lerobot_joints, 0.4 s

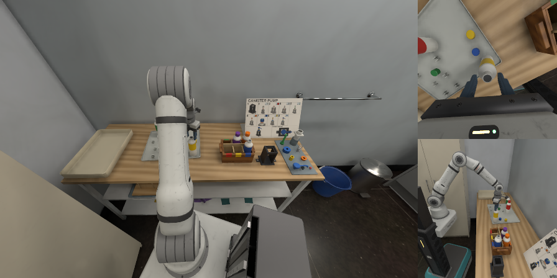R joints 69 31 100 0 49 30, 252 -509 168, 0 1 -100, -99 16 0, 46. Torso joints 534. Base. Head -72 43. Camera -51 71 750, 22 -70 -68, -95 -31 0
{"j1.pos": 69.4, "j2.pos": 31.4, "j3.pos": 99.5, "j4.pos": 0.1, "j5.pos": 49.4, "j6.pos": 29.7, "grip.pos": 42, "t1.pos": 533.8, "forward.pos": 0.0, "left.pos": 0.0, "turn_left.pos": 0.0, "pan.pos": -72.1, "tilt.pos": 43.0}

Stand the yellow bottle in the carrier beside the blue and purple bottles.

{"j1.pos": 69.4, "j2.pos": 32.3, "j3.pos": 100.0, "j4.pos": 0.1, "j5.pos": 47.9, "j6.pos": 29.6, "grip.pos": 42, "t1.pos": 533.8, "forward.pos": 0.0, "left.pos": 0.0, "turn_left.pos": 0.0, "pan.pos": -72.1, "tilt.pos": 43.0}
